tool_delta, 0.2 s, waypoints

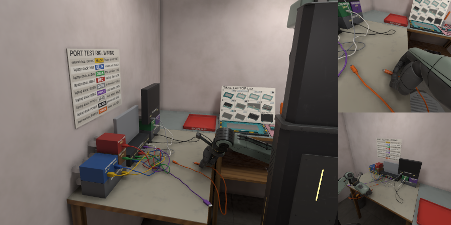R 164 546 979, -41 91 11, 38 7 92, 0, tips 22 46 129, 25 64 131, 8 52 84, -13 49 75. Base. Camera 545, 0 27 96, 100 -1 0

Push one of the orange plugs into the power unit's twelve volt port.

R501500498t500505498i501495498m500500496r500500497 B500500500
